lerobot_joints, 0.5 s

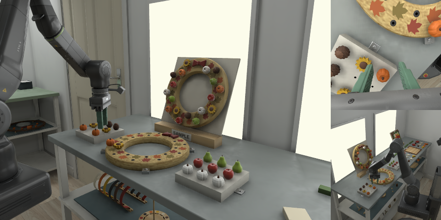R joints -1 33 101 -1 46 66, 477 -58 82, -1 -1 -100, -90 -43 1, 47. Torso joints 443. Base. Camera -280 -783 384, 85 48 -23, 49 -87 0
{"j1.pos": -1.2, "j2.pos": 32.9, "j3.pos": 101.1, "j4.pos": -0.6, "j5.pos": 46.4, "j6.pos": 66.4, "grip.pos": 43, "t1.pos": 442.9, "forward.pos": 0.0, "left.pos": 0.0, "turn_left.pos": 0.0}

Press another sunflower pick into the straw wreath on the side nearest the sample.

{"j1.pos": -13.2, "j2.pos": 38.1, "j3.pos": 91.6, "j4.pos": 0.1, "j5.pos": 50.6, "j6.pos": 81.6, "grip.pos": 43, "t1.pos": 442.9, "forward.pos": 0.0, "left.pos": 0.0, "turn_left.pos": 0.0}
